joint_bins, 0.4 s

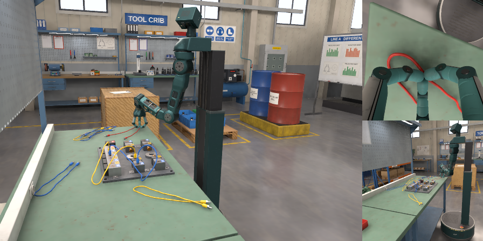R joints 45 8 110 -32 -91 -134, 302 -305 860, 0 -1 -100, 16 99 -1, 1, tips 0 -7 137, 10 6 137, -7 4 136. Torso joints 696. Base. Camera 682 1664 1414, -33 -91 -24, -94 33 2

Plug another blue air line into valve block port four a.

129 129 121 130 132 132 0 128 128 128 128 128 128 128 128 128 128 128 128 128
